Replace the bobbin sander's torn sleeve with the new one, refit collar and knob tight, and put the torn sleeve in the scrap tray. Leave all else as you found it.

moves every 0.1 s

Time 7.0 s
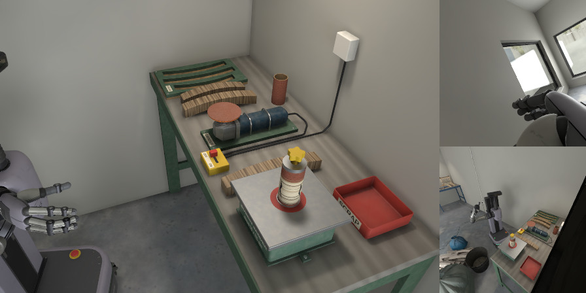C540 R430623357590515541543480412081t513490603i518589604m503590605r489590602e355688332

R500499501
R500498501
R500495501e500496500
R500490501e499491500
R500485501e499485500
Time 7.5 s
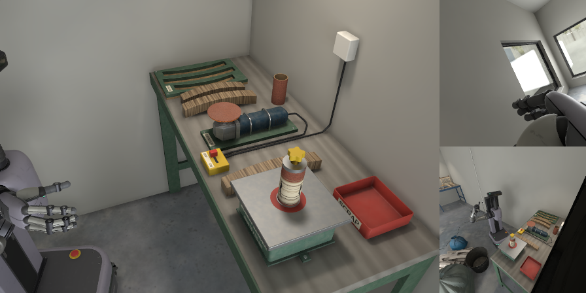C540 R430622357590515541543480412081t513490603i518589604m503590605r489590602e355687332

R500479501e499480500
R500474501e500476500
R500469501e502471501
R500469502e502471501
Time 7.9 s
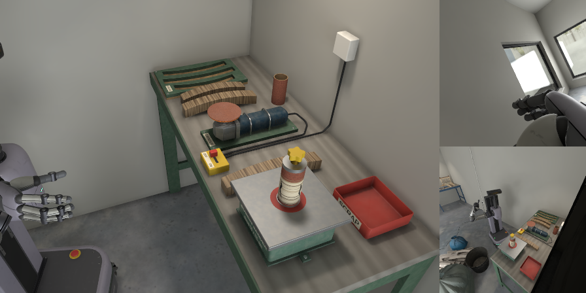C540 R430614357590514541543480412081t513490603i518589604m503590605r489590602e356679332

R500471502e502473501
R500476502e501477500
R500476501e500478500
R500477501e500478500
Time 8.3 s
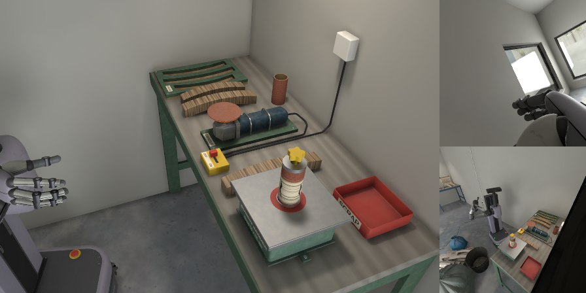C540 R430606357590515541543480412081t513490603i518589604m503590605r489590602e356670332

R500477501e499478500
R500477501e500478500
R501478501e499479500
R500479501e499480499
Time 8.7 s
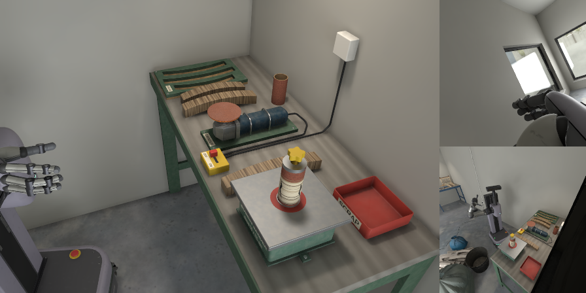C540 R430598357590515541543480412081t513490603i518589604m503590605r489590602e356663332

R500476502e500478500
R500478501e500479499
R500475501e500476500
R500475501e499476499
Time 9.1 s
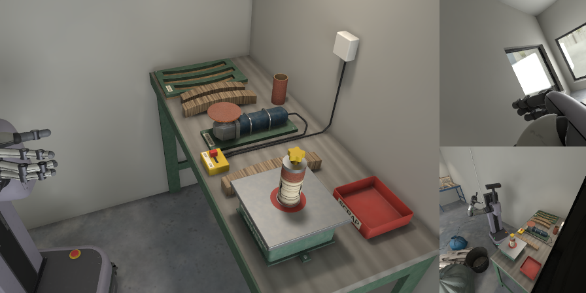C540 R430591357590515541543480412081t513490603i518589604m503590605r489590602e356656332

R500472501e499473500
R500473502e499473500
R500472502e500473500
R500473502e500474500
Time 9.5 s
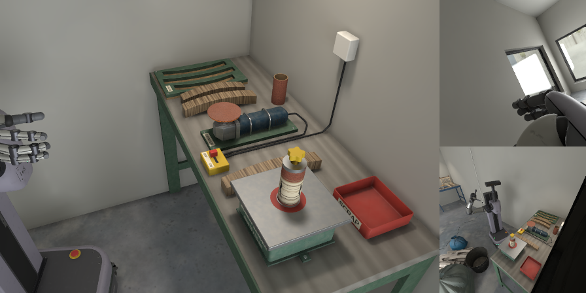C540 R430582357590514541543480412081t513490603i518589604m503590605r489590602e356647332

R500474501e500475500
R500475501e499476500
R500475501e500476500
R500475501e500476500
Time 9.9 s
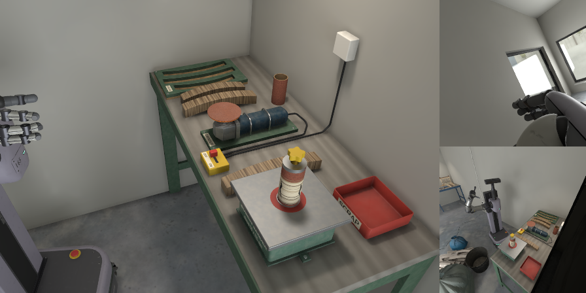C540 R430574357590515541543480412081t513490603i518589604m503590605r489590602e356639332

R500475502e500476500
R501476502e499476500
R500475502e499476500
R500476501e499477500
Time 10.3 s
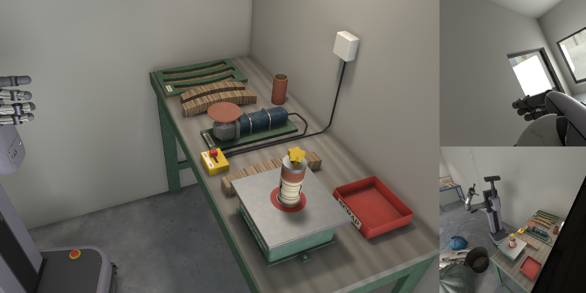C540 R430566357590515541543480412081t513490603i518589604m503590605r489590602e356630332

R500477501e500478500
R500478501e500479500
R500479501e500479500
R500479501e499480499
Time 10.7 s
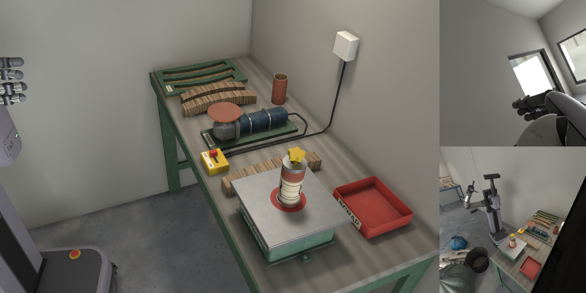C540 R430558357590515541543480412081t513490603i518589604m503590605r489590602e356623332

R500482502e496481498
R500487502e496486499
R500492502
R500497501
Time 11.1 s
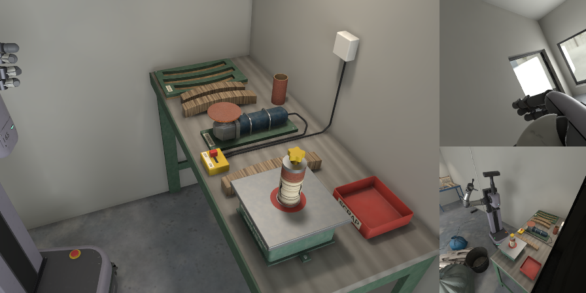C540 R430554357590514541543480412081t513490603i518589604m503590605r489590602e355618332

hold
hold
hold
hold
B502499501
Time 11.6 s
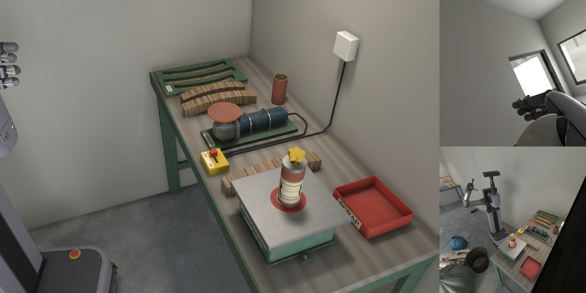C540 R430554357590514541543480412081t513490603i518589604m503590605r489590602e355618332

B507495503
B515490506
B525484510
B534478514
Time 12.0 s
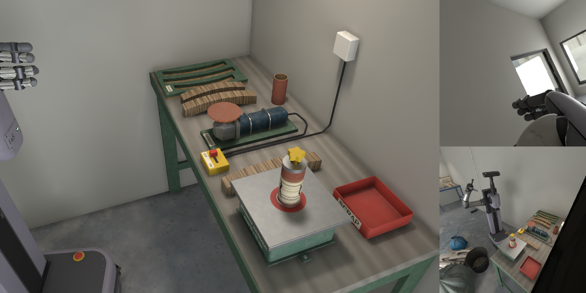C540 R438553355589514542545480413081t513490603i518589604m503590605r489590602e363618329

B542473517
B548470519
B553467521
B556464523
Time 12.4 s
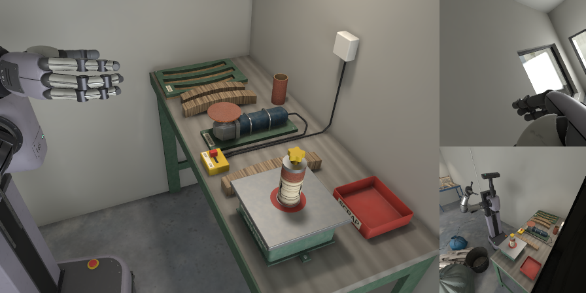C540 R465553350587514547550480416081t513490603i518589604m503590605r489590602e388618321

B559463524
B561462524
B561462524
B559463524
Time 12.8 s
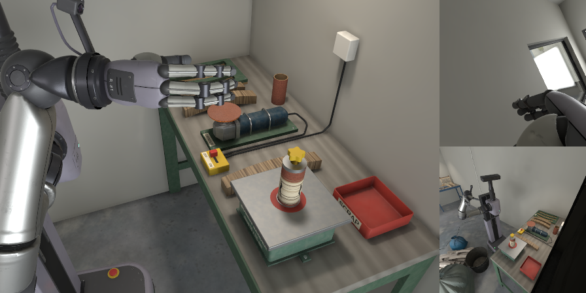C540 R497554347583515553555480419081t513490603i518589604m503590605r489590602e423618312

B555465523
B551468521
B545472518
B538476515
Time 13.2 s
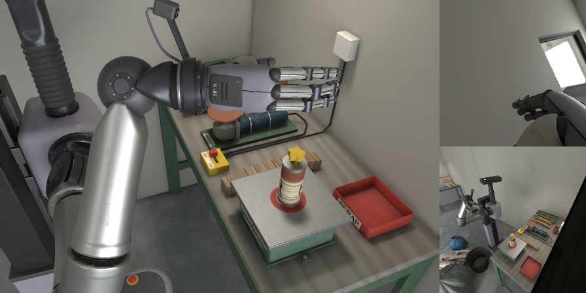C540 R524554346580515558560480423081t513490603i518589604m503590605r489590602e453618306

B530481512
B521486509
B512492506
hold
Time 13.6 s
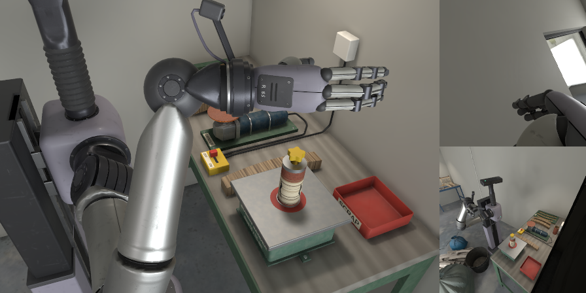C540 R535554346579515560562480424081t513490603i518589604m503590605r489590602e467618305

hold
hold
hold
hold
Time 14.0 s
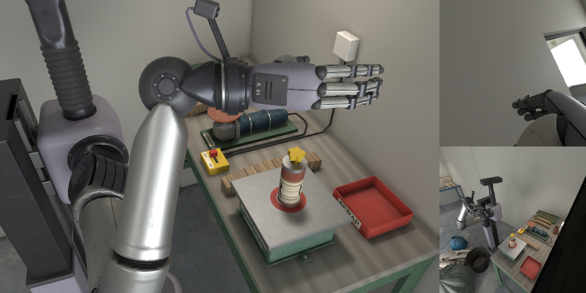C540 R533553346579514560562480424081t513490603i518589604m503590605r489590602e466618305

hold
hold
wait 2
Rr500496501
Ri501500500m501500500r500476499
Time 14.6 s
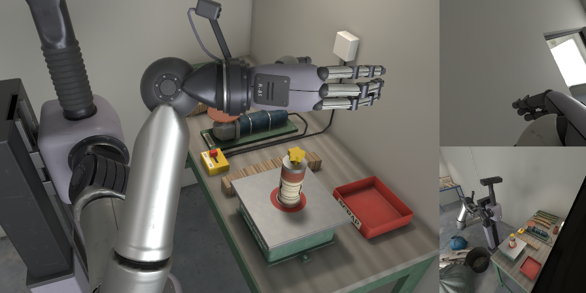C540 R534553346579514560562480424081t513490603i518589604m503590605r489589602e467618305

Ri502500500r501449481
Rm502500500r502450459
Rr503471459
Rr502492471
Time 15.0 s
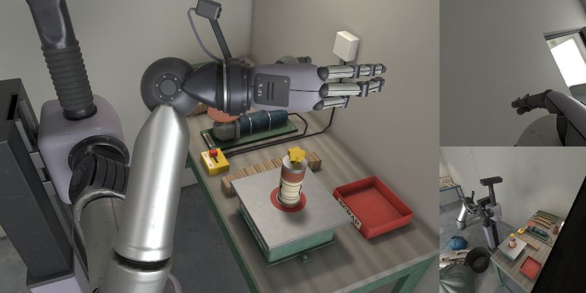C540 R534553346579514560562480424081t513490603i520589604m505590605r492534568e467618304

hold
Rr500500495
R500501503499500501500t500505501i500492501m500495500r500500498
R501505507498500503500
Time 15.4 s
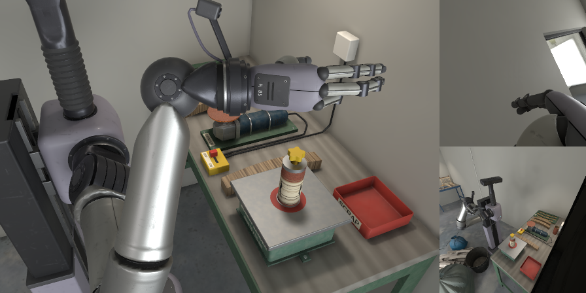C540 R534554346579515560562480424081t513490604i520587605m505589605r492534556e467618304

R501511513495501507500m500495500
R503520521492502512500t500505500m500495500
R504527529489502516500t500506501i500498500m500498500
R505533534488502519500t500502500i500499500m500499500
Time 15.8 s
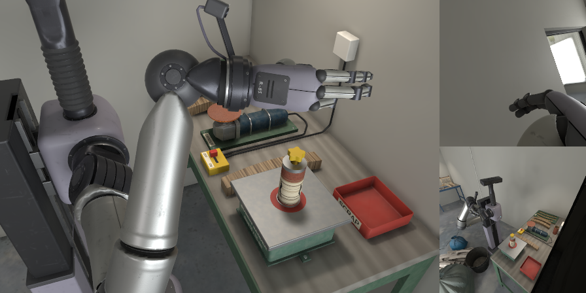C540 R534559351577527557563481424072t513497604i520580605m505582605r492534556e469615306

R505535536487502521500t500501500m500498500
R505536537486503522500i500501500
R505536537486503522500
R506536538486503521500
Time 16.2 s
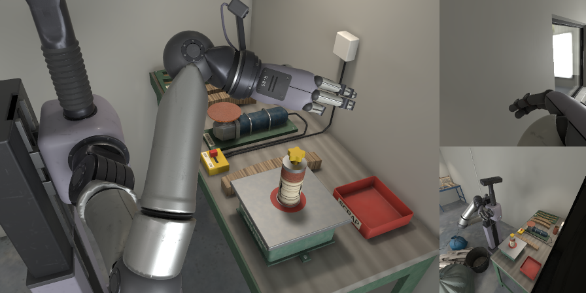C540 R536572362569553549565486425070t513498604i520580605m505581605r492534556e475608310

R506536537486503521500
R506537537486503521500
R506537537486502522500e519475526
R506537538486502521500e515472528
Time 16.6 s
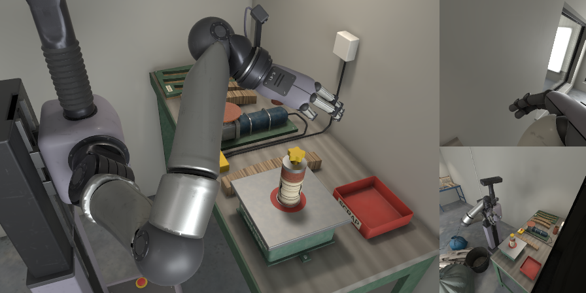C540 R538585374554575537565490425070t513498604i520581605m505581605r492534556e482601318

R506536538486502521500e512469530
R506537538486503521500e511469533
R506537537486503521500e510468537
R506538537487503521500e510469541
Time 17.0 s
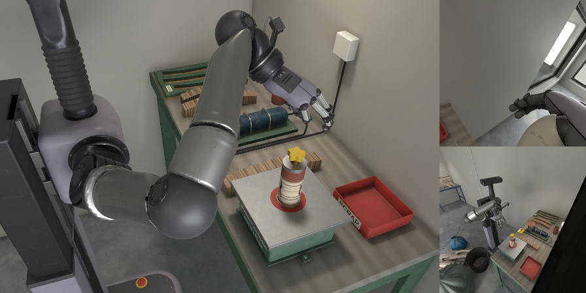C540 R540598386535591523565494424070t513498604i520581605m505581605r492534556e486591329

R506537536487503521500e509471545
R506535535488503520500e508474548
R506532532488502518500e506478548
R505527527490502515500e505482543
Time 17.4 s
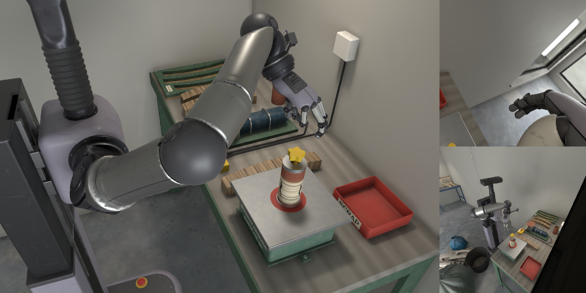C540 R542611397513599508563498423070t513498604i520581605m505581605r492534556e489582344

R503521521492501512500e503487536
R502515515495501508500e502491526
R501510510497500505500e500495518
hold
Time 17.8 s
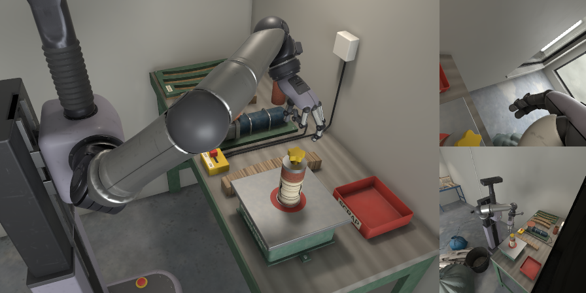C540 R542617402501600501563500422070t513498604i520581605m505581605r492534556e490578354

hold
R499499502500500500500
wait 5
R498499501
hold
hold
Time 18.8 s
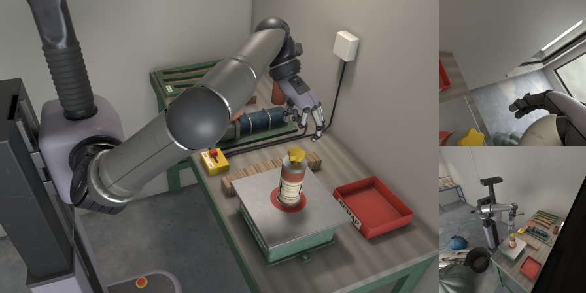C540 R542617403500600500563500422070t513498604i520581605m505581605r492534556e490578355

hold
R499506502t500503500i500498500m500497500e499497502
R499515502t500505500i500490500m500495500e498496503
R500528503t500505500i500495500m500495500e501499502
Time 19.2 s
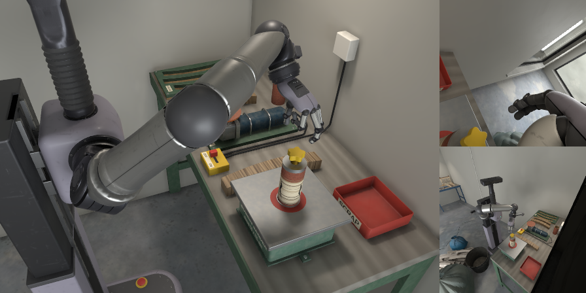C540 R542620403500600500563500422062t513502605i520575605m505577605r492534556e489577356

R500537502t500505500i500496500m500495500
R500539502t500505500i500497500m500495500
R500536501t500501500i500499500m500499500
R499527501t500510500i500494500m500495500r500500499
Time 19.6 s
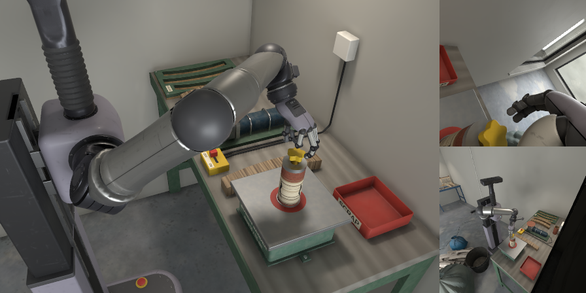C540 R543633403500600500563500422054t513506605i520572605m505573605r492534556e491579356

R499519501t500502500i500498500m500498500
Rt500510500i500495500m500495500r500500499
R499505501t500498500i500501500m501500500r500500501
R499501501m500501500r500500501
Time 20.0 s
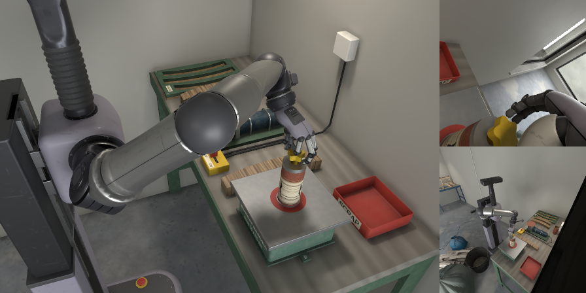C540 R543636403500600500563500422045t513512605i520569605m506570605r492534555e493580356

hold
hold
hold
Rt500505500i500495500m500495500
hold
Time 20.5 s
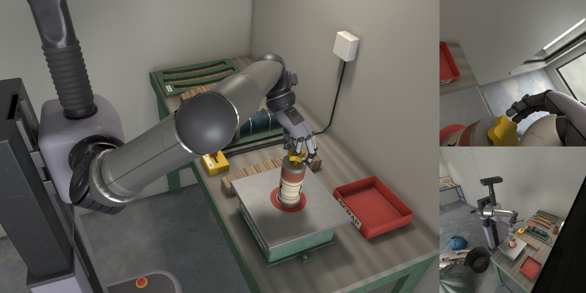C540 R543637403500600500563500422046t513510605i520568605m505569605r492534556e493580356

Rm500495500
Rt500504500i500495500m500495500
Rt500504500i500495500m500495500
Rt500504500i500495500m500495500
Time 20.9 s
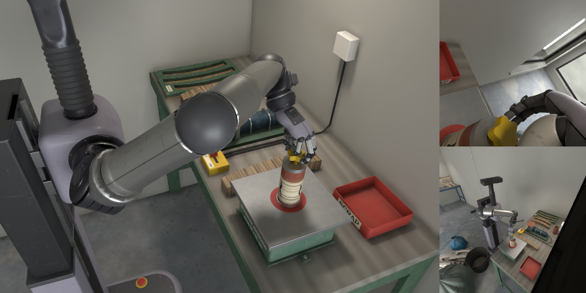C540 R543636403500600500563500422036t513515605i520563606m505564606r492534556e493580356

Rt500504500i501500500m500500499
Rt500504499i500497499m500497499
Rt501514497i499492499m500493498r500500498
Rt502522493i498487497m500488496
R499499501500496500500t502524493i498486497m500487496r500500497
R499499501500489500500t502525493i499486497m499486496
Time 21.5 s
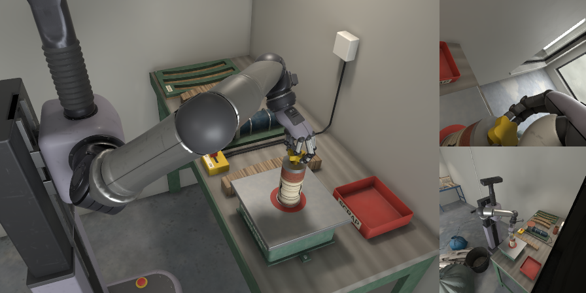C540 R543637403500600500563500423032t513518604i520562605m505563605r492534554e493580355

R499498501500477500500r500500498
R499499501500464500500r500500498
R499499501500452500500t501525492r500500498
R499499501500443500500
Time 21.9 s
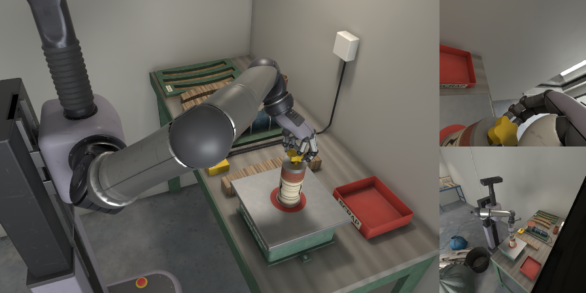C540 R543637403500600500586500448031t514518604i520561605m504562605r492534551e491582347

R499499501500438500500m501487496r500500498
R499499502500435500500
R499499502500434500500
R499499502500433499500r500501498
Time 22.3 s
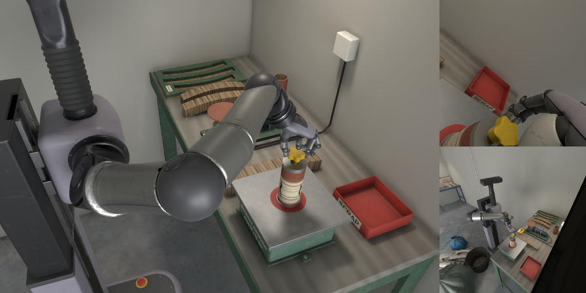C540 R543636403499600500598501517031t513518604i521561605m505562605r492534549e488591331

R499499502500445499500
R499499502500465499500
R500499502500484499500
Ri498488497r500501499
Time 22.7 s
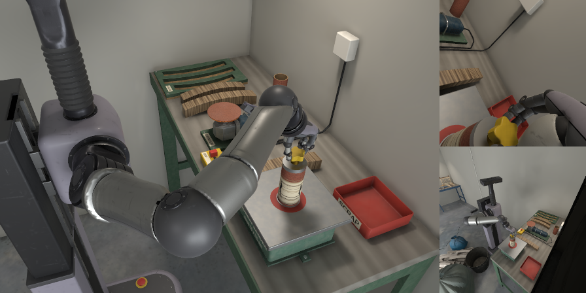C540 R543636403500600500579500562031t513517604i521560605m505561605r492535548e487598324

hold
hold
R496498499t501520495i498491498m500491497
R492498498t500507499i500497499m500497499
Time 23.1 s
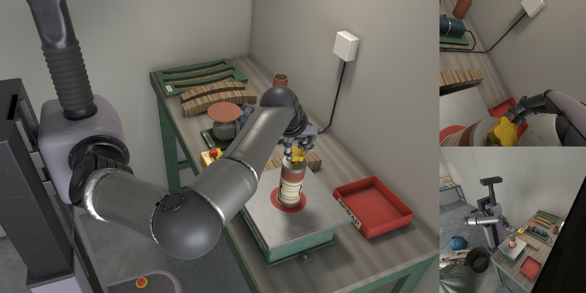C540 R542636403500600500578500562032t513517604i520561605m505562605r492536547e487598324

R483497503499502500500t500499500i500501500m500501500
R474497509499504500500t500497500i500501500m500501500
R467498508499506500500t501495500i500502500m500500499
R467499501500507500500t500494500i500503500m500498499
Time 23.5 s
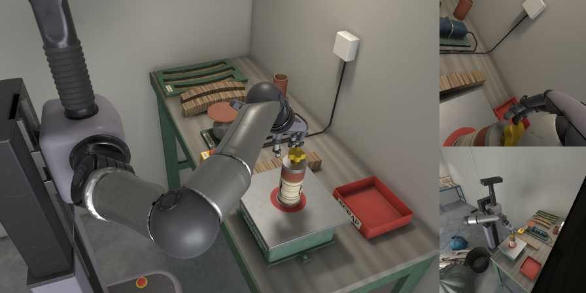C540 R535636406500600500580500560040t513515604i520563605m505570606r492536547e485597323

R476499488500507500500t500494500i500505500m500498499r500499504
R487500477500507501500t500497500m500498499r500498505
R500500471499507501500r500498506
R511500468499508500500m498497499r500499505
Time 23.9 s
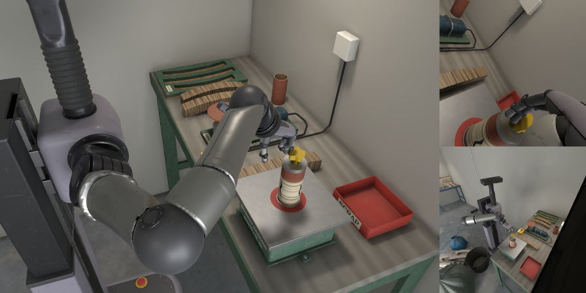C540 R530635400500600501584499554043t513511604i520567605m508566604r492534553e482600318

R523501471499508500500m498500500
R529503480499508501500m498504501
R529503497499508501500i499503500m498504501r500500501
R524502512499508501500i499507500m499500500
